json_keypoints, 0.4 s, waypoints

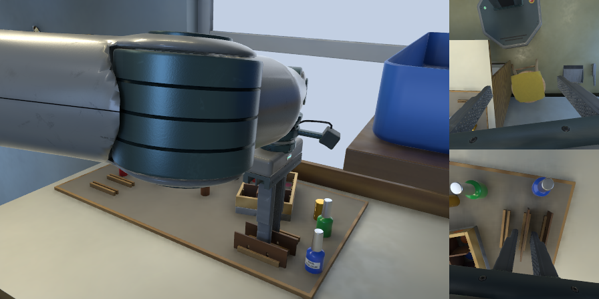R 462 -655 36, 0 0 -100, -98 17 0, 24. L 355 72 325, 0 0 -100, 0 100 0, 128. Base. Camera -109 -792 419, 87 34 -36, 38 -92 3
{"right": {"points": [462.3, -654.8, 156.0, 484.2, -658.5, 36.0, 440.6, -650.9, 36.0]}, "left": {"points": [355.0, 72.0, 445.0, 354.6, 146.2, 325.1, 354.8, -1.8, 324.9]}, "base": [0.0, 0.0, 0.000]}

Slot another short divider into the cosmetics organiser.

{"right": {"points": [462.8, -655.1, 156.3, 472.6, -656.7, 36.3, 452.9, -653.1, 36.3]}, "left": {"points": [355.0, 72.2, 444.9, 354.6, 146.3, 325.0, 354.8, -1.7, 324.9]}}
